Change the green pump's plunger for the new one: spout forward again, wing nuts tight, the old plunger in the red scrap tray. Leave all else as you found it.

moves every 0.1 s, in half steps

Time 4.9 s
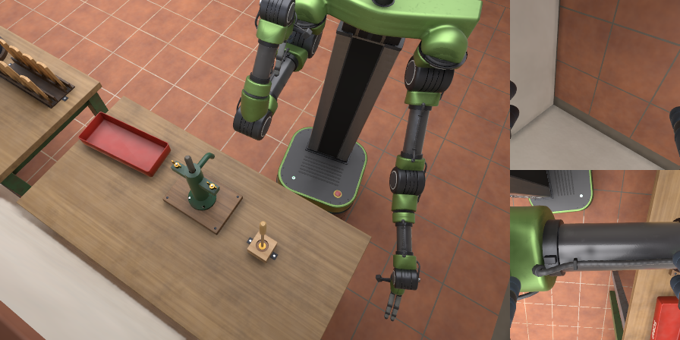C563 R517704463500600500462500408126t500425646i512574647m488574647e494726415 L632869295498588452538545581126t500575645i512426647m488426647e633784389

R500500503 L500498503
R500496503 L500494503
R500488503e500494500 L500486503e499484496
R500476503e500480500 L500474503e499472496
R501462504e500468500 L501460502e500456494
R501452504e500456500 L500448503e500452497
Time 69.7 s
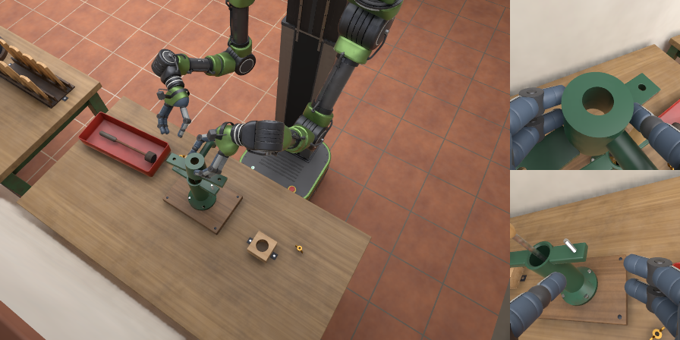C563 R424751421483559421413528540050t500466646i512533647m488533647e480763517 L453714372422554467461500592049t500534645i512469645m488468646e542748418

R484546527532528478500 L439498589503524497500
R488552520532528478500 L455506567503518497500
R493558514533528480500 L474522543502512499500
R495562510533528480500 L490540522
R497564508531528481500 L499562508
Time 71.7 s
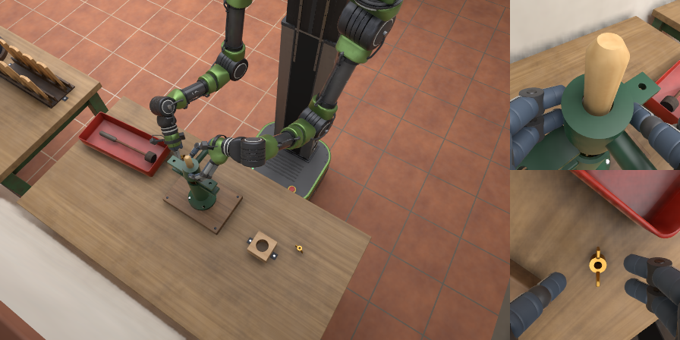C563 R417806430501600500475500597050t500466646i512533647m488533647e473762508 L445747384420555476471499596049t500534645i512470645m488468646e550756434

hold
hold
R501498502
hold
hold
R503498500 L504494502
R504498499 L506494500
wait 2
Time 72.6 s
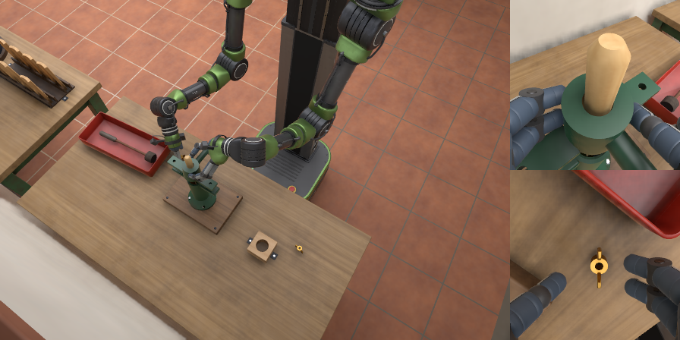C563 R418806429500600500475500597050t500466646i512533647m488533647e473762508 L445747384420555476471499596049t500534645i512470645m488468646e550756434

hold
L504496502502500493500
L505498503504500489500
L504502505504500489500
L503506503
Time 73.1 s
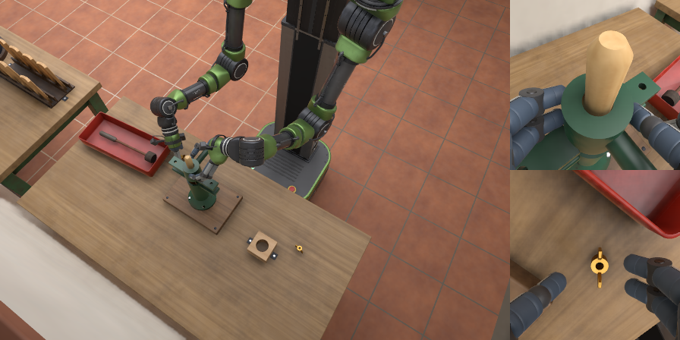C563 R418806429500600500475500597050t500466646i512533647m488533647e473762508 L445748384423559477471499596049t500534645i512470645m488468646e548756433

L503512503
L504516502
L504524502
L504528502
L504528502
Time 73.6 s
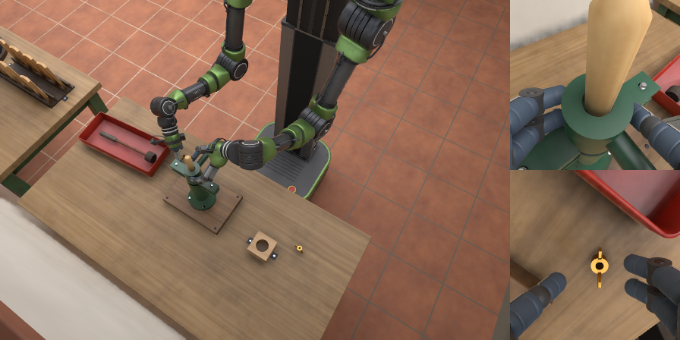C563 R418806429500600500475500597050t500466646i512533647m488533647e473762508 L445753384423560477471499596049t500534645i512470645m488468646e549756434

L504522502
hold
L503500503
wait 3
L503500503t500474492i500518496m500521494
L504502502t500491498i500506499m500507499
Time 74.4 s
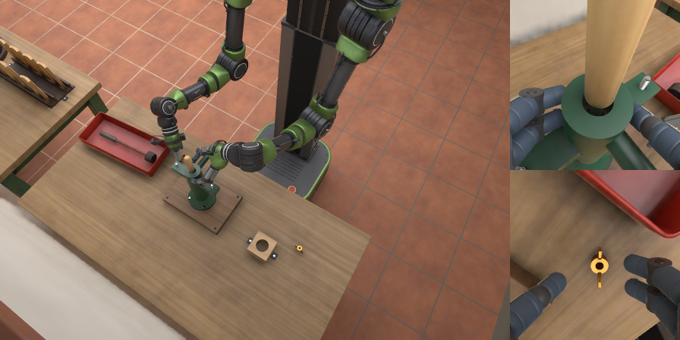C563 R418806429500600500475500597050t500466646i512533647m488533647e473762508 L445756384423560477471500596049t500534645i512469646m488468646e550757435

Lt500501500i500499500m500499500
Lt500502500i500498500m500498500
Lt500503500i500497500m500497500
L504498502t500504500i500497500m500496500
L512484505t500508500i500491500m500493500
L525468508t500505500
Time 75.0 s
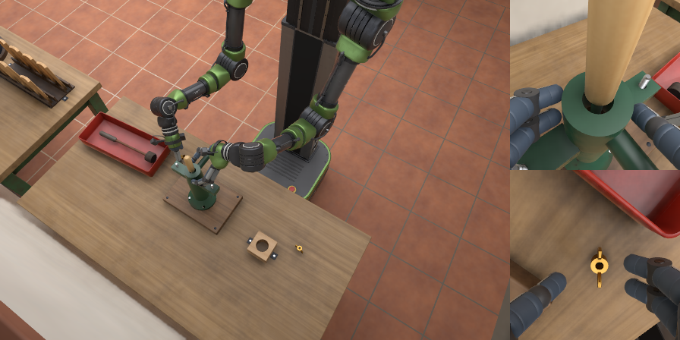C563 R418806429500600500475500597050t500466646i512533647m488533647e473762508 L446756384423560477471499596060t500540645i512464646m488462646e551757435

L536456511
L543450513i500498500
L549448514500498500500i500499501
L553450513502494499500
L556466507506488498500
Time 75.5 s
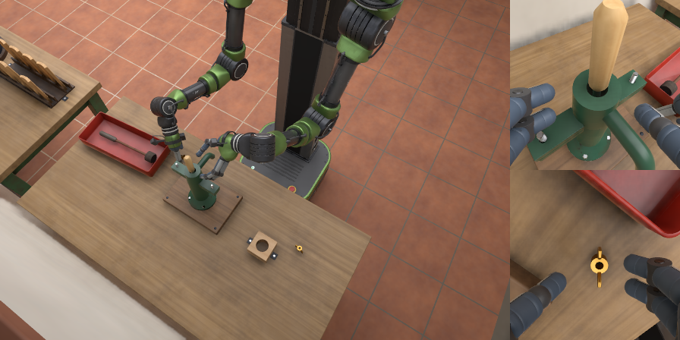C563 R418806429500600500475500597050t500466646i512533647m488533647e473762508 L455746386424560476469499595068t500543645i512458646m488459646e553758436

L560482499513480497500
L567502490517472496500
L572512483522464495500
L577518479523460493500
L577520479523458493500
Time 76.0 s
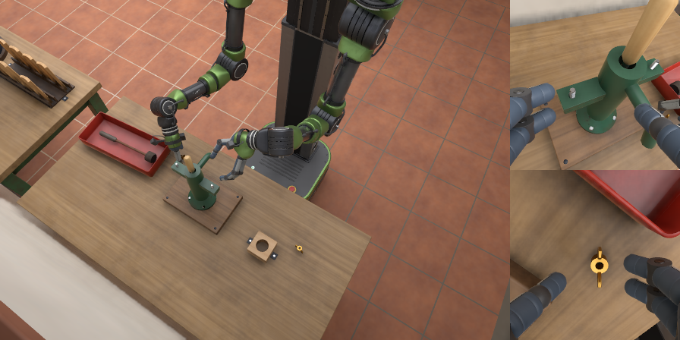C563 R418806429500600500475500597050t500466646i512533647m488533647e473762508 L469746383432566469450489586068t500543645i512458647m488459646e560760441

L580522479523458493500
L580522479523458493500
L580520479525458492500
L577520479525458492500
L578520478525458492500
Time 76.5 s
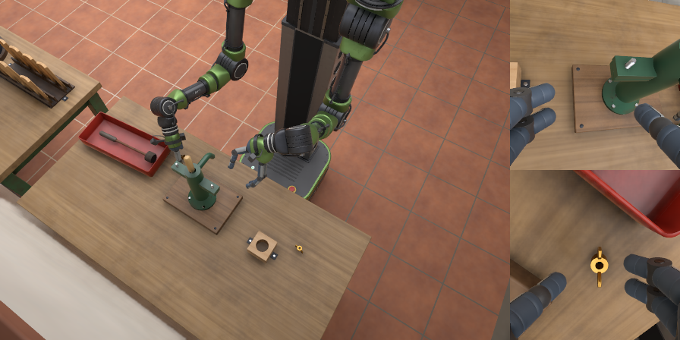C563 R418806429500600500475500597050t500466646i512533647m488533647e473762508 L486751378447576463425479563068t500543645i512458647m488459646e567762447

L578522478522460492500
L577524476522458492500
L576528475523458493500
L576534472523458493500
L576540469523458493500
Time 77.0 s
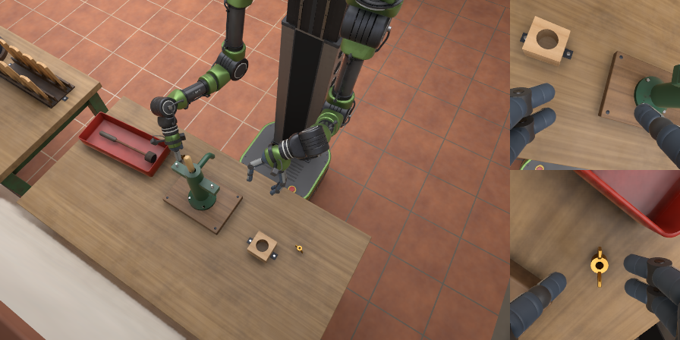C563 R418806429500600500475500597050t500466646i512533647m488533647e473762508 L503757372463585463409474533068t500543645i512458647m488459646e571763451

L574546466525458492500
L571552463523458491500
L571558460523458491500
L570560459522458492500
L571562457523458493500
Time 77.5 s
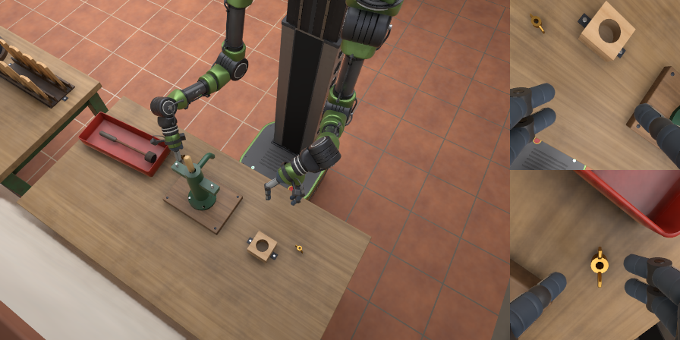C563 R418806429500600500475500597050t500466646i512533647m488533647e473762508 L519769364479593470403477498068t500543645i512458647m488459646e573763452

L570562456523458493500
L570562456523458493500
L570562456522458492500
L570562456522458492500
L571562457523460491500
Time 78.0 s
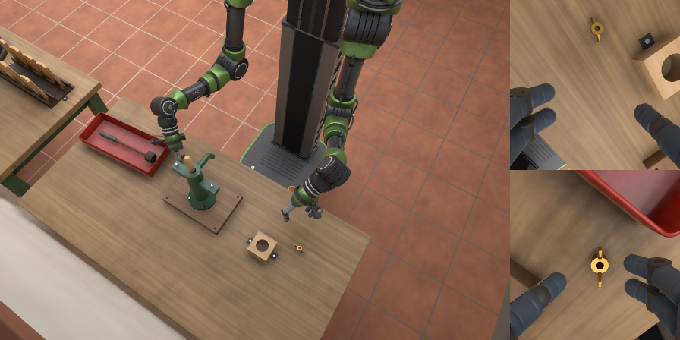C563 R418806429500600500475500597050t500466646i512533647m488533647e473762508 L534783354491598483408486464068t500543645i512458647m488459646e573763448

L571562457523460493500
L569562457522460492500
L558562463519466494500
L546560471516472494500
L530560482
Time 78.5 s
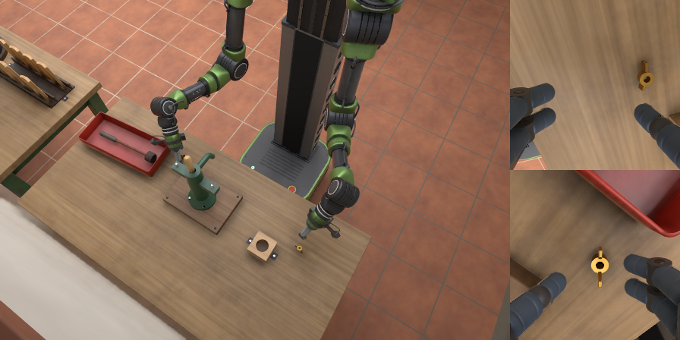C563 R418806429500600500475500597050t500466646i512533647m488533647e473762508 L548797346499600498420498439068t500543645i512458647m488459646e573761441

L515556493503490497500
L506540500
hold
L500504503500500500500
hold
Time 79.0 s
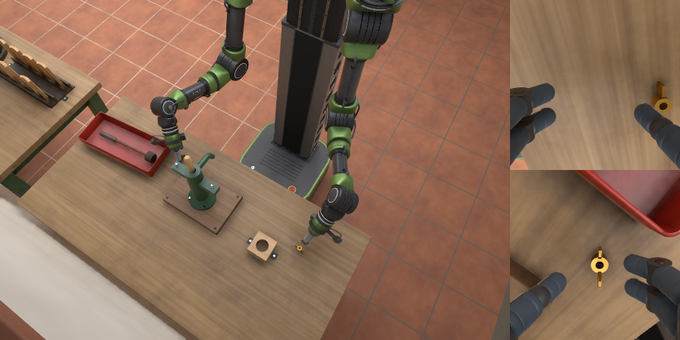C563 R418806429500600500475500597050t500466646i512533647m488533647e473762508 L550805345500600500423500436068t500543645i512458647m488459646e573761441

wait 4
L498498501
hold
hold
hold
L497514503500498500500
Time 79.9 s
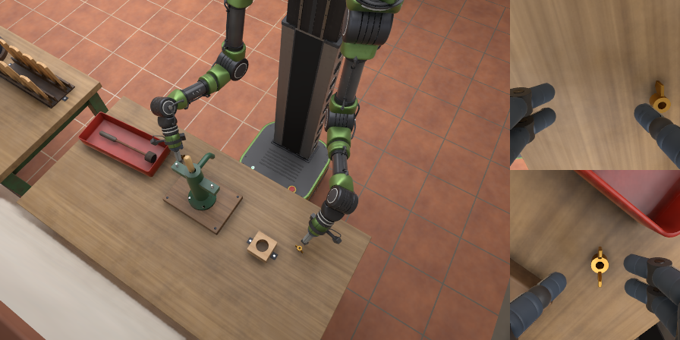C563 R418806429500600500475500597050t500466646i512533647m488533647e473762508 L549805344500600500423500436068t500543645i512458647m488459646e573761441

L493530504500494500500
L488538502500492500500
L485532497
L485518492
L485506489
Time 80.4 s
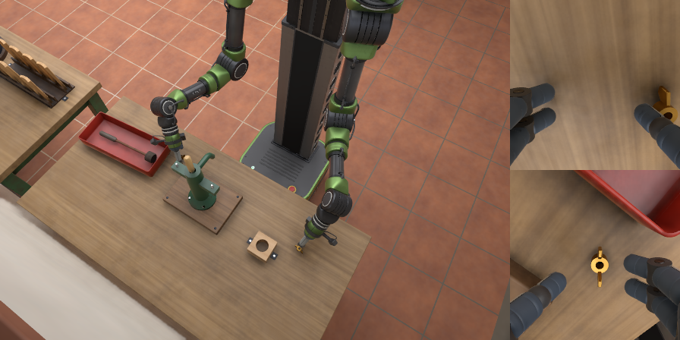C563 R418806429500600500475500597050t500466646i512533647m488533647e473762508 L547811344500600500426500433068t500543645i512458647m488459646e572761441

L487488488
L485476489500498500500
L476468481
L468470472
L463476466
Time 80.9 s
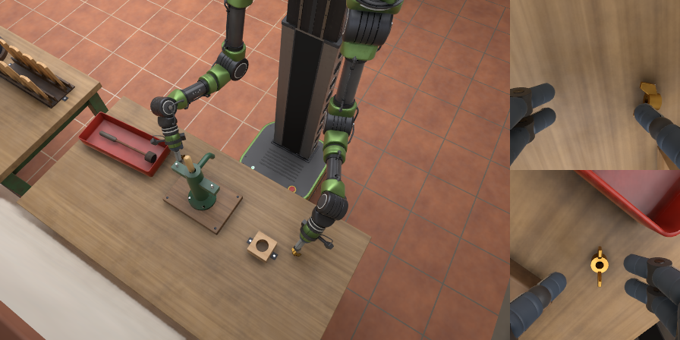C563 R418806429500600500475500597050t500466646i512533647m488533647e473762508 L542806339500600500426500433068t500543645i512458647m488459646e571760436

L464484467
L473488478
hold
hold
L501498502
